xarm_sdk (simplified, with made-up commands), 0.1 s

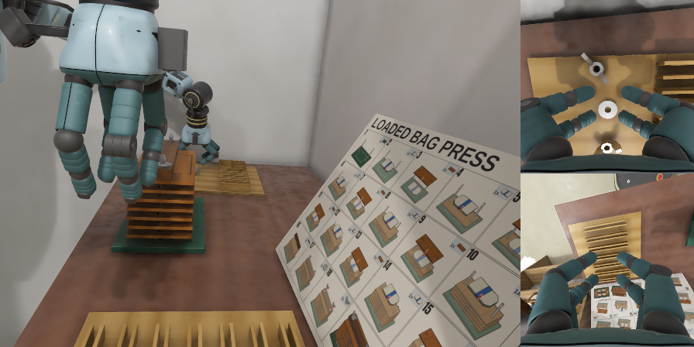R 429 -316 230, 0 0 -100, 9 100 0, 25, tips 19 -21 130, 19 21 131, -19 21 131, -19 -21 131. L 433 517 22, 0 30 -95, 100 -1 0, 29, tips 19 23 109, 19 -22 108, -19 -22 108, -19 22 109. Base. Camera 517 -639 333, 10 96 -27, 99 -7 10
right.set_servo_cartesian([429.3, -315.9, 230.0, -179.8, 0.0, 175.0])
right.set_gripper_position(193)
right.move_thumb(18.7, -20.9, 130.5)
right.move_index(18.6, 20.7, 131.0)
right.move_middle(-18.6, 20.9, 130.7)
right.move_ring(-18.6, -20.8, 130.7)
left.set_servo_cartesian([433.2, 517.1, 21.9, -179.8, -17.3, 89.6])
left.set_gripper_position(217)
left.move_thumb(18.6, 23.0, 108.9)
left.move_index(18.6, -21.7, 108.3)
left.move_middle(-18.6, -21.8, 108.4)
left.move_ring(-18.6, 22.2, 108.5)
base.move(0.0, 0.0, 0.0)

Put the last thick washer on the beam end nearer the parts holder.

right.set_servo_cartesian([429.2, -315.6, 230.1, -179.8, 0.0, 175.0])
right.set_gripper_position(196)
right.move_index(18.6, 20.4, 130.9)
right.move_middle(-18.6, 21.2, 130.9)
left.set_servo_cartesian([434.2, 517.5, 7.1, -179.9, -17.3, 89.7])
left.set_gripper_position(233)
left.move_thumb(18.6, 23.0, 109.3)
left.move_index(18.6, -23.9, 108.9)
left.move_middle(-18.6, -24.0, 108.9)
left.move_ring(-18.6, 23.9, 109.1)
